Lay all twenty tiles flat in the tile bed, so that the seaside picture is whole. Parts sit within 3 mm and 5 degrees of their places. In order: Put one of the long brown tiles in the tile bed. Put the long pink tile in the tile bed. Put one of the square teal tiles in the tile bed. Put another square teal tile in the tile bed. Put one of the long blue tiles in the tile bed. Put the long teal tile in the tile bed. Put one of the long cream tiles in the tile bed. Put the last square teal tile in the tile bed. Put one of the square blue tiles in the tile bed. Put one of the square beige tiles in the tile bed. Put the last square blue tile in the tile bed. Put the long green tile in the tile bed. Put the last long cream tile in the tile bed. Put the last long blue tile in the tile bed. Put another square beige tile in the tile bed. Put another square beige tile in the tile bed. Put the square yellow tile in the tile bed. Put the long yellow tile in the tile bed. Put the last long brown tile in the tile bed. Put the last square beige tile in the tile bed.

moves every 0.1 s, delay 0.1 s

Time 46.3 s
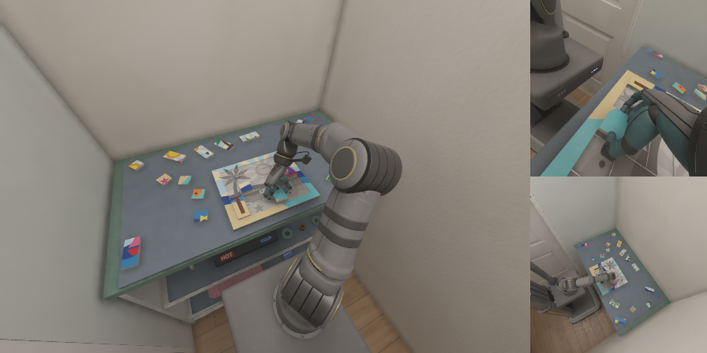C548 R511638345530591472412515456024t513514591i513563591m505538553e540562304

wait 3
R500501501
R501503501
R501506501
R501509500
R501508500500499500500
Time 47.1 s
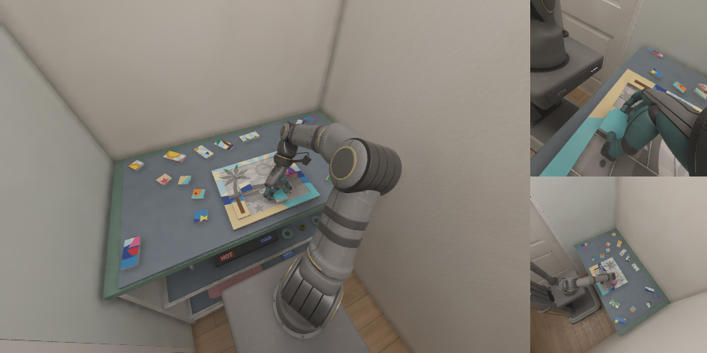C548 R512640345529591472412515456024t513514591i513563591m505538553e541562304

R500506500
hold
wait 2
Rt501506499i501494499
Rt500502500i500498500
Rt500499500i500501500
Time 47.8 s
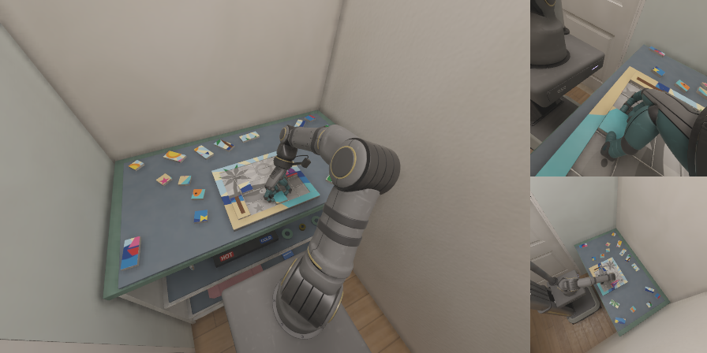C548 R512642345530591472412515455024t513514591i514563592m505538553e541563305

Ri500502500
Rt500498500i500502500
Rt499497500i500503500
Ri499504500m500499504
Rm500500505
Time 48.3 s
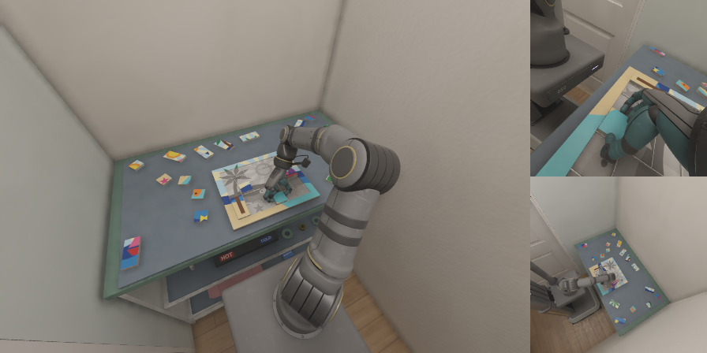C548 R512642345530591472412515455028t513511591i513566592m505537553e541563305

Rm500500505
Rm500500505
R500499501m500500504
R500495500m500500503
R500489500
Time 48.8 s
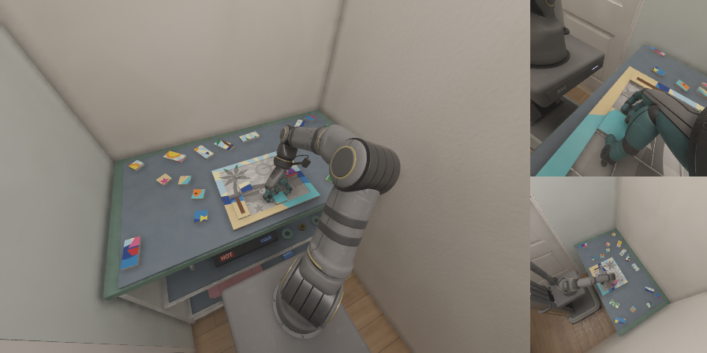C548 R512642345530591472412515455030t512510591i513569592m505537561e541563305

R495481498
R488476495
R471481488500501500500
R454489481
R440496475500502500500
